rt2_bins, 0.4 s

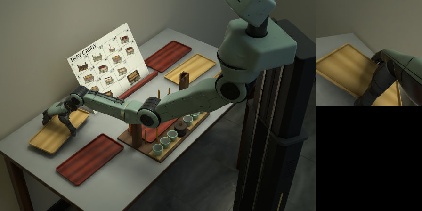R 638 -556 40, 2 -3 -100, 69 -73 3, 115, tips 22 -24 141, 27 135 144, 5 133 146, -17 132 142. Base. Camera 760 1074 1524, -26 -71 -65, -94 35 0

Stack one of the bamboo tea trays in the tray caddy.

0 106 135 186 128 129 126 0 126 128 128 128 128 128 128 128 128 128 128 128 128 128 128
